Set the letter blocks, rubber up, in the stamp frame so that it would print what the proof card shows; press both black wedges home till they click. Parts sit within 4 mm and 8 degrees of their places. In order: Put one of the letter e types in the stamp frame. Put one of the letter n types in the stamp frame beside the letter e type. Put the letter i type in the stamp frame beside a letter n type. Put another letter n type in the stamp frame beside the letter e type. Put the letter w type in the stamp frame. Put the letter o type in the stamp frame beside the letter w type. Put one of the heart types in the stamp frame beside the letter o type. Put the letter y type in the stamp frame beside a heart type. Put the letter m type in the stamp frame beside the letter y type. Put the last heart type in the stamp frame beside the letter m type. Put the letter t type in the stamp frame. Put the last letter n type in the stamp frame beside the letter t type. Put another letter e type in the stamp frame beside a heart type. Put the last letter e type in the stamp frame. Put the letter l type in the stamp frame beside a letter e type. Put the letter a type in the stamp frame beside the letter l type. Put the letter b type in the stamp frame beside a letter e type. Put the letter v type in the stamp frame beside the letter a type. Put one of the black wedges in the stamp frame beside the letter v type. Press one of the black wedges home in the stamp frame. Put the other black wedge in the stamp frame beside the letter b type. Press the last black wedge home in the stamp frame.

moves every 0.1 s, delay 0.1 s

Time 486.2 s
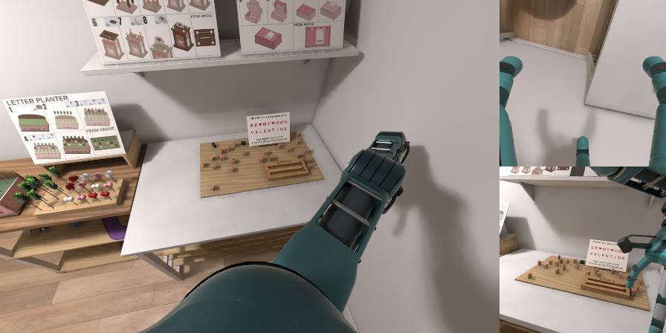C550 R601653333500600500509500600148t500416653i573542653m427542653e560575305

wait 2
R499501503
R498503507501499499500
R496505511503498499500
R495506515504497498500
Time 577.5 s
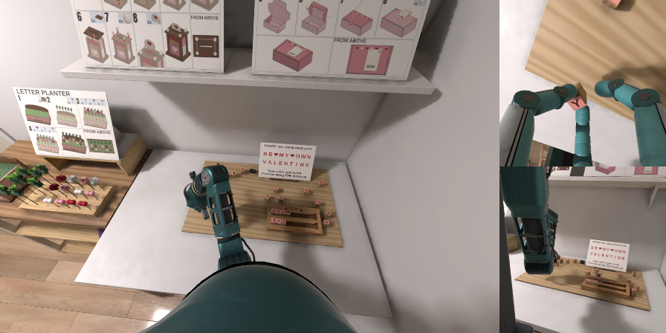C550 R466667337498600500598502481025t500482653i522513652m483510653e494643278

R564488507498518498500
R564493506498519498500
R565496506498520498500
R565499505497521498500
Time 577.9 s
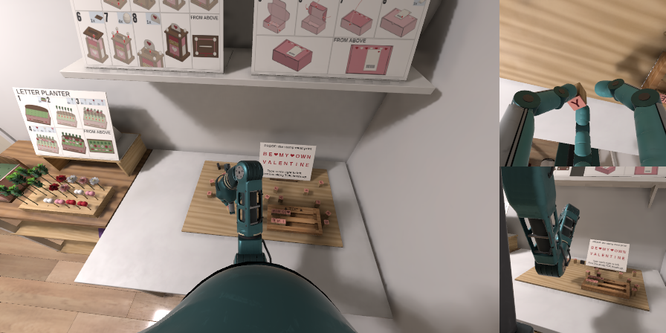C550 R494664340500600497589499454025t500482653i522513652m483510653e504643278

R565499504497521498500
R565500503497521498500
R565501503496522497500
R565501503495522498500
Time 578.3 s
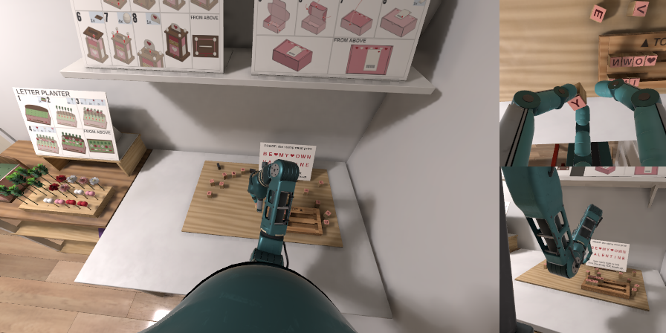C550 R518664341500600492572495431025t500482653i522513652m483510653e514642280

R564501502494522498500
R561501501494521498500
R554501500495519498500
R538500500497513498500
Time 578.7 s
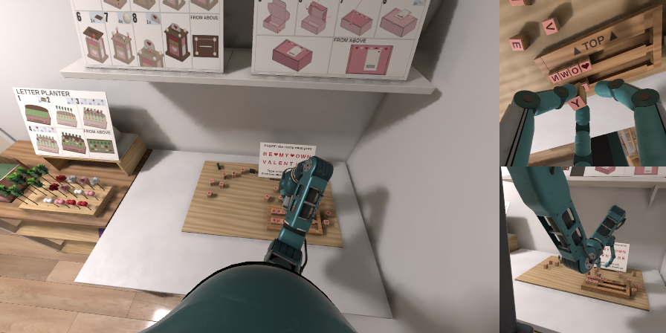C550 R546665341497599483545486412025t500482653i522513652m483510653e525637284

R522500500498507498500
R509500500499503499500
hold
hold
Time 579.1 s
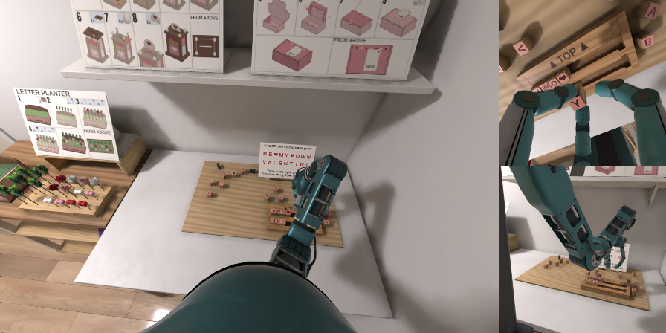C550 R550665341497598482541485410025t500482653i522513652m483510653e528635285

hold
R500505500e499506499
R500513500e500514499
R500521500e500520499
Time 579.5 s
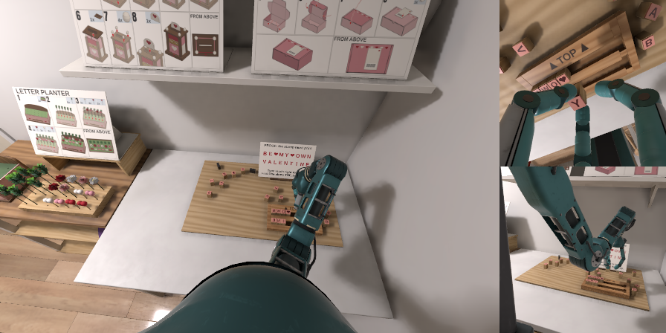C550 R550665341498598482541485410025t500482653i522513652m483510653e528634285

R500525500e499522498
R500525500e499522498
R500522500e499521499
R500515500e501519501
